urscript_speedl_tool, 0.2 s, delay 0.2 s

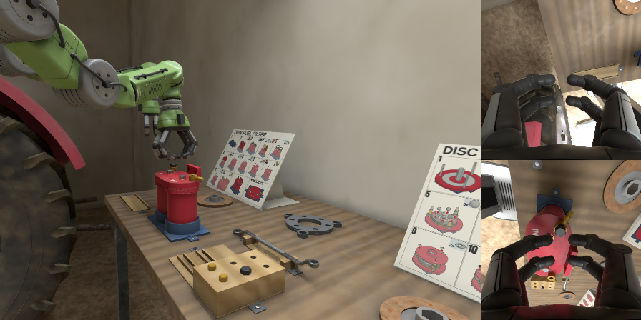R -191 124 858, 10 99 -10, 73 0 68, 20, tips 18 -18 131, 18 18 131, -18 18 131, -18 -18 131. L -367 77 1182, 0 100 -1, 33 0 -94, 15, tips 19 15 131, 18 -16 131, -18 -15 131, -18 16 131. Base. Camera 1109, 0 14 99, 100 -2 0

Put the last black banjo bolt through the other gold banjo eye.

speedl(in_tool([0.000, 0.003, -0.001, 0.00, 0.00, 0.00]), a=5) # right
rq_move(214) # right
set_thumb([0.000, 0.000, 0.000]) # right
set_index([0.000, 0.000, 0.000]) # right
set_middle([0.000, 0.000, 0.000]) # right
set_ring([0.000, 0.000, 0.000]) # right
speedl(in_tool([0.000, 0.000, 0.000, 0.00, 0.00, 0.00]), a=5) # left
rq_move(224) # left
set_thumb([0.000, 0.000, 0.000]) # left
set_index([0.000, 0.000, 0.000]) # left
set_middle([0.000, 0.000, 0.000]) # left
set_ring([0.000, 0.000, 0.000]) # left
set_base([0.000, 0.000, 0.00])
